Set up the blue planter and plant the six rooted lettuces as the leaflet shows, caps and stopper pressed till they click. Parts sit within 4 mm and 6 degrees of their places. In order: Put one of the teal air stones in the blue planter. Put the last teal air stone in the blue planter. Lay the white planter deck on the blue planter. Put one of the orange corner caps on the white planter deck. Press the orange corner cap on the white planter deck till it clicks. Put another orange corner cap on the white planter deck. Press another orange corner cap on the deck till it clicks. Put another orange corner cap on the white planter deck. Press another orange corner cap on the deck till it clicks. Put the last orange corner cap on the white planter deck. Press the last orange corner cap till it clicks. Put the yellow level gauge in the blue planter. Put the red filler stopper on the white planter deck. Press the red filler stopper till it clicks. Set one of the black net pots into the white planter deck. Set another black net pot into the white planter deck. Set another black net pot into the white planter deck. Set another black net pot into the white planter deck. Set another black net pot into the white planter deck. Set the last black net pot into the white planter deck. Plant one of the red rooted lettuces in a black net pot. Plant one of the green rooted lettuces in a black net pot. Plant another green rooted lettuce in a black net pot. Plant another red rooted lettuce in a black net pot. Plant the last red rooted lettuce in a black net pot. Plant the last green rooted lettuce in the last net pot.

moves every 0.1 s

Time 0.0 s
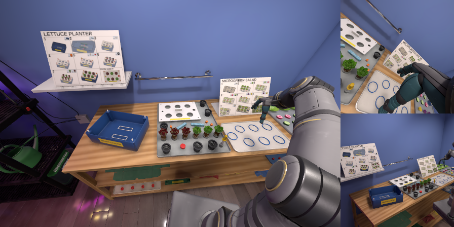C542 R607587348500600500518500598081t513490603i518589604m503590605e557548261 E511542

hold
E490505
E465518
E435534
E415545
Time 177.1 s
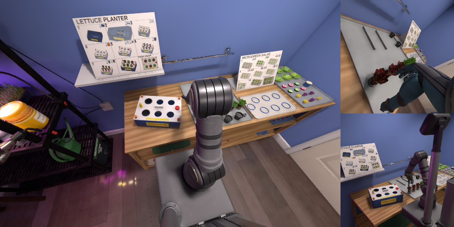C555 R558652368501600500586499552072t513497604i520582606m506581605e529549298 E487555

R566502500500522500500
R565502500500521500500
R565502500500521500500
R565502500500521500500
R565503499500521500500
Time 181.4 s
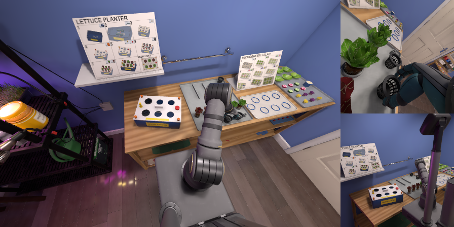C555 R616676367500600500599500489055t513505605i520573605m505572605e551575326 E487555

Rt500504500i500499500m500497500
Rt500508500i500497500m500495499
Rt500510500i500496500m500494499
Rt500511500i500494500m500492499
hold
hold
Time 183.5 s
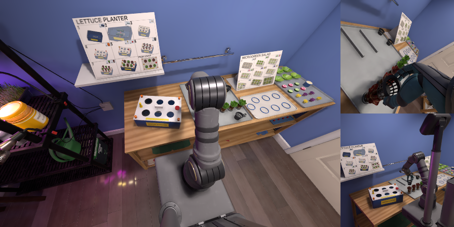C555 R557646380501600500593499536052t513506604i520571606m505571605e530553305 E487555

R438494514500485500500
R438494514500485501500
R439494513500485500500e490502501
R439494514500485500500
R439493514500485500500
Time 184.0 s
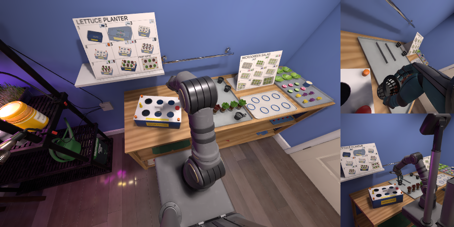C555 R528643386501600500582499558052t513506604i520571606m505571605e524553305 E487555

R438494514500485501500
R438493514500486501500
R439494514500486501500
R439495513500485500500t500510500i499496500m500494499
R441501513500485500500
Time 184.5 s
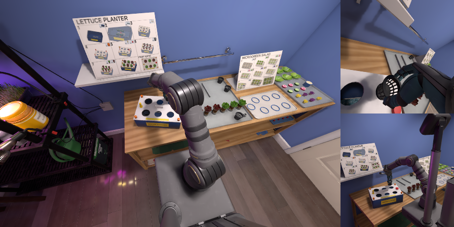C555 R499640393501600500566500575052t513506605i520571606m505571605e516558308 E487555

R445508512500487500500
R462519509500491501500t500511500
R480525505501495501500
R494519502
Rm500493499
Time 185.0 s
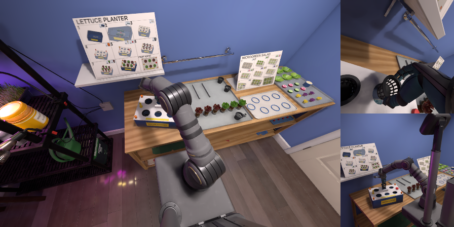C555 R486648395501600500557500582052t513506605i519571606m505571605e510566313 E487555

R501501500t500511499
hold
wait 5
R502500500
hold
hold
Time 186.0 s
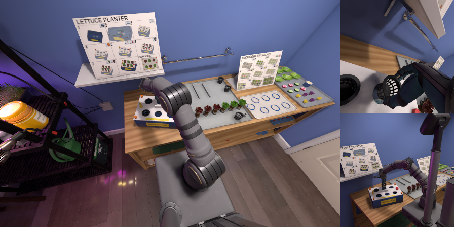C555 R486649395500600500558500582052t513506604i519571606m505571605e510566313 E487555

hold
R501502500
R501505499
R501508498
R501511498
R500516499
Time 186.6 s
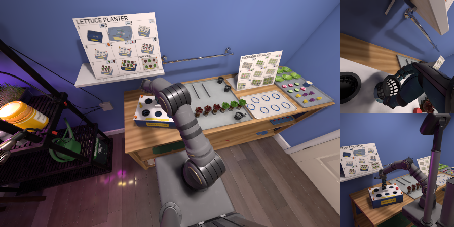C555 R486651395500600500558500582052t513506604i519571606m505571605e509566313 E487555

R500521500
R500521500
R501516500t500508500i500497500m500495499
R501510500t500503500i500499500m500498500
Rt500499500i500501500m500501500
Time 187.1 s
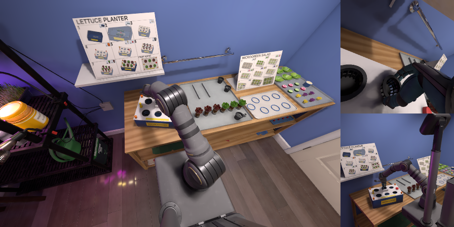C555 R486659395500600500558500582052t513506605i519571606m505571605e507570315 E487555

Rt500499500i500502500
Rt500498500i500502500m500502500
Rt500498500i500503500m500502500
Rt500495500i500505500m500506500
Rt500496500
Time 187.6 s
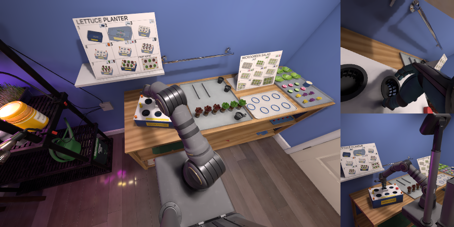C555 R486660395500600500558500582059t513503605i520575606m505574605e507570315 E487555

Rt500498500
hold
hold
hold
R504485500
R510472499t500497500i500504500m500503500
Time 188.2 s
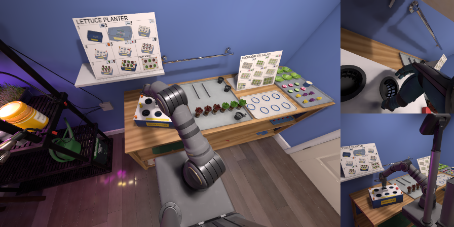C555 R487657395500600500558500582065t513500605i520578606m505578605e507570314 E487555

R528470497500502500500
R546480494500503500500t500497500m500503500
R558492493500504500500
R562500492499504500500e525482492
R564504492499505500500
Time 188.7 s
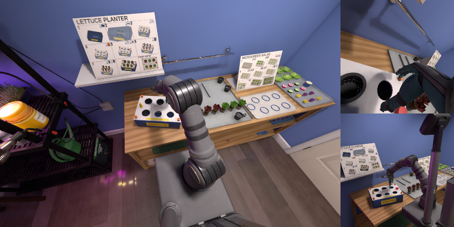C555 R509651392500600500562500579072t513497604i520582606m505581605e516559310 E487555

R564505492499504500500
R564504492500504500500
R563504492500504500500
R564505491500505500500
R563505492500505500500
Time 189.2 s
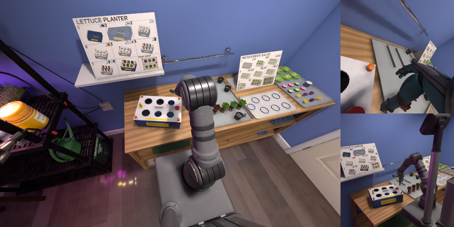C555 R538653388500600500567500574072t513497604i520582606m505581605e525555308 E487555

R563505492500505500500
R563505492500504500500
R564505492500504500500
R564505492500504500500
R563505492500505500500
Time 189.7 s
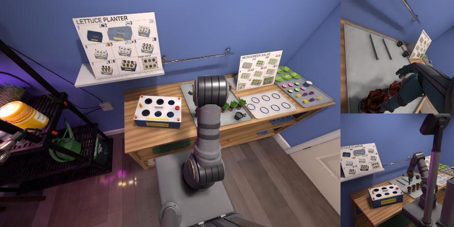C555 R568656384499600500572500570072t513497604i520582606m505581605e533555309 E487555

R563505492500505500500
R563505492500504499500
R563504492500504499500
R563504492500504500500
R563505492500505500500
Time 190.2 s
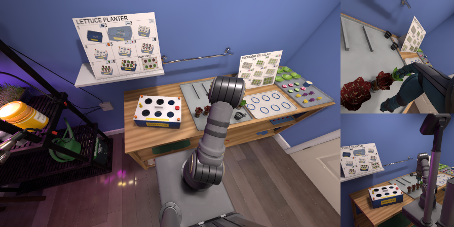C555 R597658380500600500577500564072t513497604i520582606m505582605e547558312 E487555

R563505492500504500500
R563504492500504500500
R563504492500504500500
R563506492500505500500
R560512492500504500500
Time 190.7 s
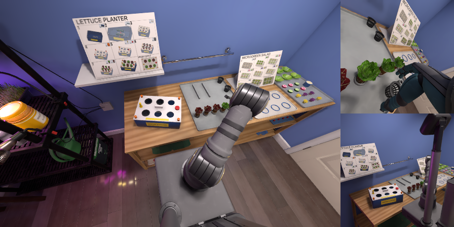C555 R626661377499600499581501559072t513497604i520582606m505582605e567565311 E487555

R554519493501504500500e538529495
R537526495e527528501
R519528498e514523506
R506520500500500499500e504514507
hold
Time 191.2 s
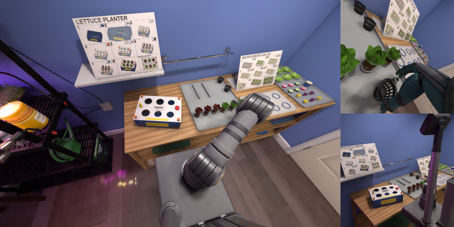C555 R639671375499600500583501556072t513497604i520582606m505582605e578576311 E487555

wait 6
R499500500
hold
hold
hold
R499504499t500501500i500501500
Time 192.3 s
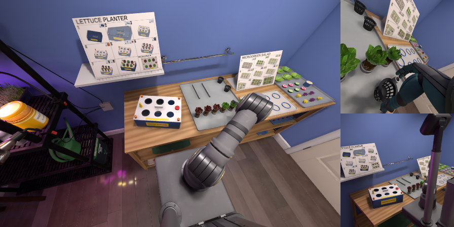C555 R639671375500600500583500556072t513497604i520582606m505582605e578576311 E487555

R498508498500501500500t500505501i500499500m500498500
R498512498t500502500
R498513499t500502500i500499500m500499500
Rt500505500i500498500m500497500
R500504500t500499500i500501500m500499500
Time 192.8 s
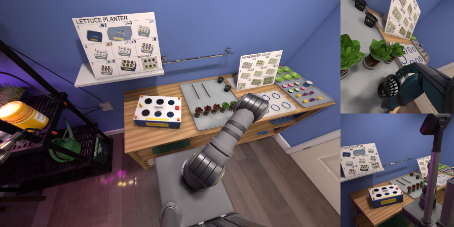C555 R638676374500600500583500556065t513502605i520580606m505579605e577578314 E487555

Rt500503500i500498500m500497500
Rt500501500
Rt500503500i500492500m500495500
Rt500503500i500491500m500495500
Ri500497500m500495500
Rt500503500i500497500m500496500
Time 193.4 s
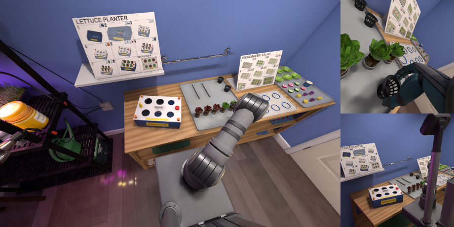C555 R638676374500600500583500556056t513504605i520573606m505573605e577579314 E487555

Rt500499500i500501500m500499500
Rt500503500i500498500m500498500
Rt500508500i500497500m500496499
Rt500511500i500496500m500495499
hold
Rt500510499i500494499m500494499
hold
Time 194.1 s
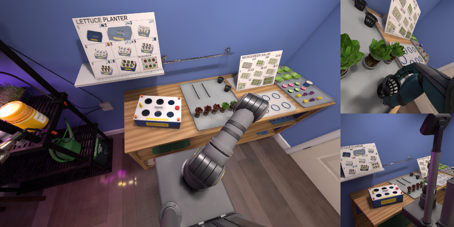C555 R638676374500600500583500556052t513507605i520571606m505571605e577579314 E487555

hold
hold
R498485500
R496470500
R486456500t501509500i499497500m500496500
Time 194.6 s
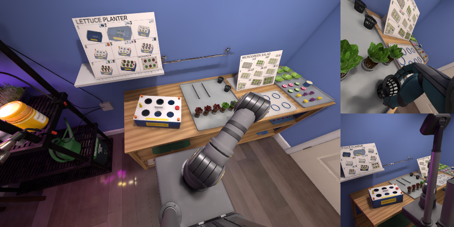C555 R638671374500600500583500556052t513506604i520570605m505571605e576575312 E487555

R474454499t501508500
R459462499500501500500
R448474498
R441485497
R438490497499502500500t500509500i500496500e456477498
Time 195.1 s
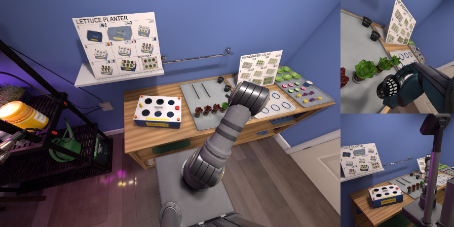C555 R620656373500600501583499555052t513506604i520571605m505571605e561560309 E487555

R438492497
R438493497
R438493497500501500500m500495499
R437493497500502500500t501510500i500495500
R437493497t501512499i499493500m500493499
